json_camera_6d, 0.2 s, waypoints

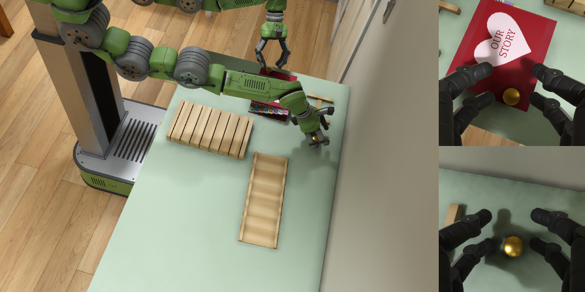R 351 -37 1436, 54 47 70, -7 85 -52, 40, tips 19 -28 147, 18 28 147, -18 28 147, -18 -28 147. L 186 -297 1495, -2 91 42, -100 1 -7, 40, tips 18 28 147, 18 -28 147, -18 -27 146, -18 28 147. Base. Camera 1219, 6 -52 -85
{"right": {"position": [0.351, -0.037, 1.436], "rotation": [0.840, -0.231, -0.491, -0.072, 0.850, -0.523], "gripper": 0.040, "thumb": [0.019, -0.028, 0.147], "index": [0.018, 0.028, 0.147], "middle": [-0.018, 0.028, 0.147], "ring": [-0.018, -0.028, 0.147]}, "left": {"position": [0.186, -0.297, 1.495], "rotation": [0.071, 0.424, -0.903, -0.997, 0.010, -0.074], "gripper": 0.040, "thumb": [0.018, 0.028, 0.147], "index": [0.018, -0.028, 0.147], "middle": [-0.018, -0.027, 0.146], "ring": [-0.018, 0.028, 0.147]}, "base": [0.000, 0.000, 0.000]}

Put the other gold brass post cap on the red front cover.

{"right": {"position": [0.351, -0.036, 1.436], "rotation": [0.853, -0.225, -0.470, -0.061, 0.852, -0.520], "gripper": 0.041, "thumb": [0.019, -0.028, 0.147], "index": [0.018, 0.028, 0.147], "middle": [-0.018, 0.028, 0.147], "ring": [-0.018, -0.029, 0.147]}, "left": {"position": [0.186, -0.297, 1.495], "rotation": [0.071, 0.423, -0.903, -0.997, 0.010, -0.074], "gripper": 0.040, "thumb": [0.018, 0.028, 0.147], "index": [0.018, -0.028, 0.147], "middle": [-0.018, -0.027, 0.146], "ring": [-0.018, 0.028, 0.147]}, "base": [0.000, 0.000, 0.000]}
